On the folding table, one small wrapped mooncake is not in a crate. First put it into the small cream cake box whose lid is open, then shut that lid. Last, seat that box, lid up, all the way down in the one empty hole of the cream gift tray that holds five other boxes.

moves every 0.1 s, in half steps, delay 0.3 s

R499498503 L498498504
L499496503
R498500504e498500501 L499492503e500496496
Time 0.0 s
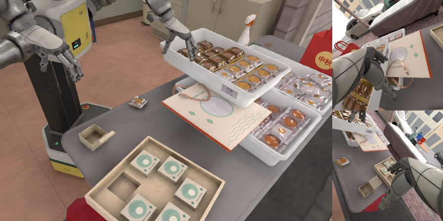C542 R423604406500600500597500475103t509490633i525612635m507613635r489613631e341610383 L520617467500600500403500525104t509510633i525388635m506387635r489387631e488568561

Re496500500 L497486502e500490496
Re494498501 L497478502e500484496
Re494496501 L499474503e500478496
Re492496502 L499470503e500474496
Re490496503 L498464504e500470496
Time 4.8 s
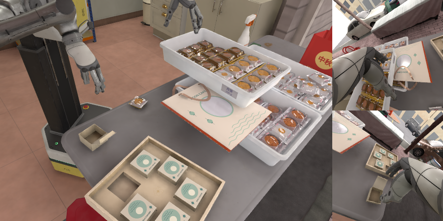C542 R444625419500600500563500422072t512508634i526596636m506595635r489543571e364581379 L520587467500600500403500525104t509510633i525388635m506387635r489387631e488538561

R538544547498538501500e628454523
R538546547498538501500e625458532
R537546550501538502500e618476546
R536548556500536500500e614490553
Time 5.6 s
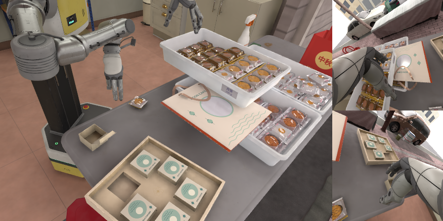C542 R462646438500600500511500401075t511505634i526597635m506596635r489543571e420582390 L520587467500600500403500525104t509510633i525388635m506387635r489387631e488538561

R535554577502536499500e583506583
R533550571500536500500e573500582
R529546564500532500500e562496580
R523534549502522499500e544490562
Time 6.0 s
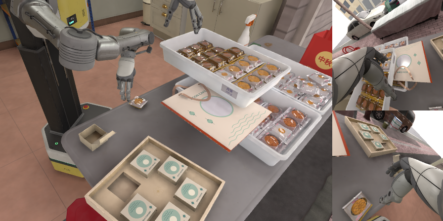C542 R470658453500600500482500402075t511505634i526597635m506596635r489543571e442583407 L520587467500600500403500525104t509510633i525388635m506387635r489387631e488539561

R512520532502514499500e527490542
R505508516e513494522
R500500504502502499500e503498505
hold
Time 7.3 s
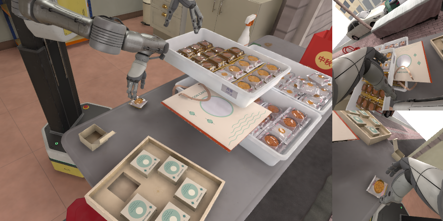C542 R478670469500600500457500410075t511505634i526597635m506596635r489543571e457581426 L520587467500600500403500525104t509510633i525388635m506387635r489387631e488538561

R495528496
R495542496500502500500
R499548498
R498542501
R498530501
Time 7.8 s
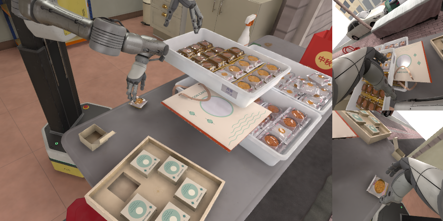C542 R477673468500600500456500410075t511505634i526597635m506596635r489543571e457583426 L520587467500600500403500525104t509510633i525388635m506387635r489387631e488538561

R498516501
hold
hold
hold
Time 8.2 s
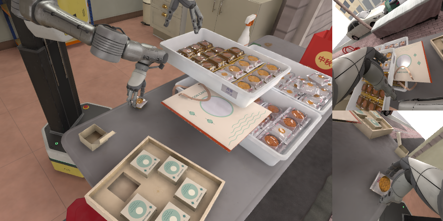C542 R477682468500600500455500410075t511505634i526597635m506596635r489543571e457589427 L520587467500600500403500525104t509510633i525388635m506387635r489387631e488538561

Rt501503500i500496500m500497500
Rt501506500i500493500m500493500
Rt502510500i500490500m500490500
Rt502511500i500489500m500489500
Rt502511500i500489500m500488500
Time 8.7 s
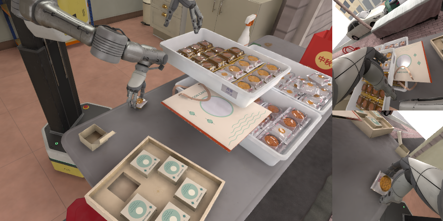C542 R477683468500600500456500410072t511506634i526595635m506595635r489543571e457590428 L520587467500600500403500525104t509510633i525388635m506387635r489387631e488538561

Rt502511500i500488500m500488500
Rt500503500i500499500m500498499
Rt501509499i499497499m500497498r500500497
Rt501510499i499497499m500497498
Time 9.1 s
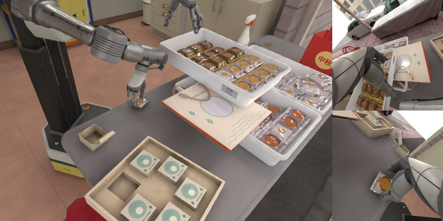C542 R477683468500600500456500410055t512513634i526585636m507584636r489543571e457590428 L520587467500600500403500525104t509510633i525388635m506387635r489387631e488538561

Rt501510499r500500497
Rr500500497
Rt500508500r500500497
Ri500496500r500500497
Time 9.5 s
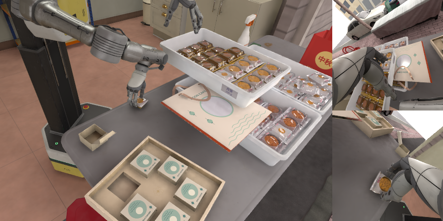C542 R477683468500600500456500410052t513515634i525583635m507583635r489543569e457590427 L520587467500600500403500525104t509510633i525388635m506387635r489387631e488538561

Rm500496500r500501497
R498496501t501508499i500496500m500495500r500501497
R498488501t501509499i500495500
R498476501t501509499m500495499r500501498
R498462501500502500500t501509499m500495499
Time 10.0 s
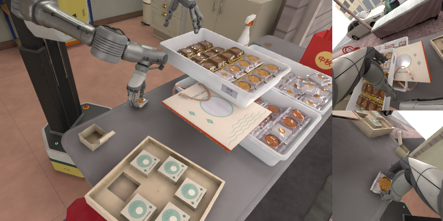C542 R477683468500600500456500410050t513516634i526583636m507583635r489544565e457590428 L520587467500600500403500525104t509510633i525388635m506387635r489387631e488538561

R497450499t501509499i499495499m500494499r500501499
R492432491500506500500t501509499
R482422478500508500500t501509499e489428478 Le501504497
R463444450498508501500t501509499e476434463
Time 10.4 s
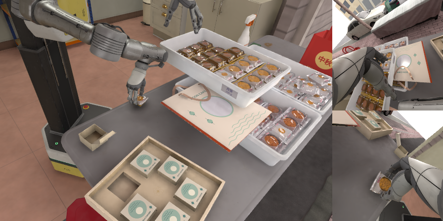C542 R477678468500600500455500411048t513517634i526581636m507582636r489545562e457587426 L520587467500600500403500525104t509510633i525388635m506387635r489387631e488538561

R448474426498508501500t501509499e454462439
R441494414501508502500t501509499e441484428
R440500412501508502500t501509499e437484430
R439500413498508501500t501509499e431488432
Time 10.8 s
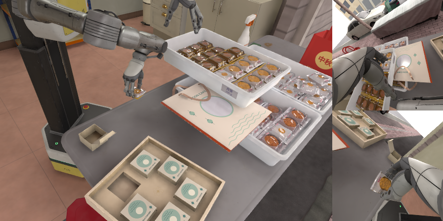C542 R473665461501600500451500413046t513517634i525580635m507580636r489546562e453574420 L520587467500600500403500525104t509510633i525388635m506387635r489387631e488538561

R440500415498508501500t501509499i500496500e427488437
R440502415498508501500t501509499e427484444
R441500417498508501500t501509499m500495499e425482449
R441502417498508501500t501509499i500495499
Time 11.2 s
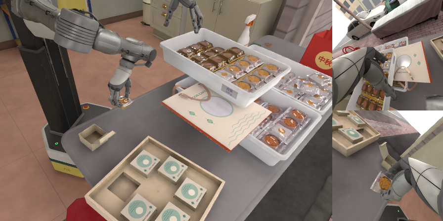C542 R460664442501600500446501416046t513518634i525580635m507580636r489546562e439569404 L520587466500600500403500525104t509510633i525388635m506387635r489387631e488538561

R441500414498508501500t501509499
R445498421500508500500t501509499
R450500432500506500500t501509499
R464500452498504501500t501509499
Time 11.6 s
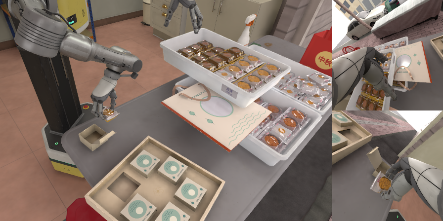C542 R447665423500600500441500419045t513518634i526580636m507579636r489546562e421566392 L520587467500600500403500525104t509510633i525388635m506387635r489387631e488538561

R477498469t501509499
R490496487t501509499
Rt501509499
Rt501509499
